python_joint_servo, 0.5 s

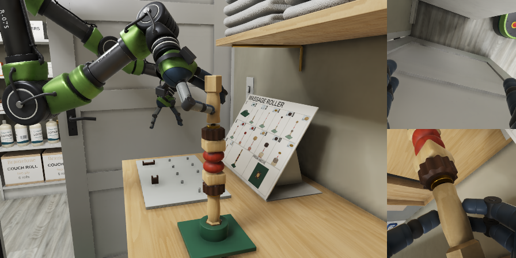R joints 29 -1 126 -42 -100 -62, 443 -523 293, 55 -44 -71, 78 58 25, 22, tips 0 -20 129, 12 20 130, -12 19 130. L joints 2 48 28 -1 -115 -2, 636 242 108, 0 0 -100, -100 0 0, 126, tips 0 75 145, 12 -74 147, -12 -74 147. Torso joints 816. Base. Camera 141 -995 378, 45 87 -22, 89 -46 -1
right.servo_j([0.510, -0.013, 2.201, -0.727, -1.752, -1.081])
right.gripper.move(0.022)
right.move_thumb(0.000, -0.020, 0.129)
right.move_index(0.012, 0.020, 0.130)
right.move_middle(-0.012, 0.019, 0.130)
left.servo_j([0.033, 0.836, 0.482, -0.025, -2.015, -0.037])
left.gripper.move(0.126)
left.move_thumb(0.000, 0.075, 0.145)
left.move_index(0.012, -0.074, 0.147)
left.move_middle(-0.012, -0.074, 0.147)
torso.move(0.816)
base.move(0.000, 0.000, 0.000)

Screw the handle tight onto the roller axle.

right.servo_j([0.436, 0.048, 2.136, -0.861, -1.924, -0.900])
right.gripper.move(0.007)
right.move_thumb(0.000, -0.015, 0.127)
right.move_index(0.012, 0.015, 0.129)
right.move_middle(-0.012, 0.016, 0.129)
left.servo_j([0.033, 0.831, 0.492, -0.025, -2.020, -0.038])
